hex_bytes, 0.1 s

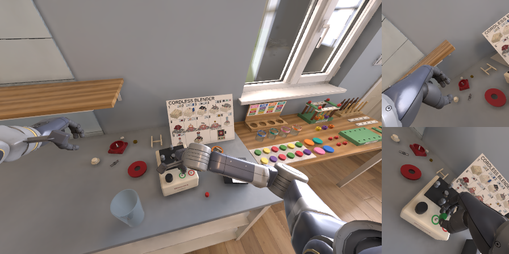R -36 519 341, 0 100 -1, -37 1 93, 11, tips 15 33 124, 25 59 125, 6 60 125, -10 43 56, -22 42 50. L -373 319 314, -7 94 34, 20 34 -92, 26, tips 15 -26 125, 24 -68 126, 6 -67 125, -10 -40 66, -22 -39 60. Base. Head -7 39. Camera 655, 0 64 77, 100 0 0

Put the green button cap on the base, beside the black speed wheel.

8047F980A800800800FF3800800800800800800800800800800800800800800800800800800800800800BA5800800800800800800800800800800800800800800800800800800800800
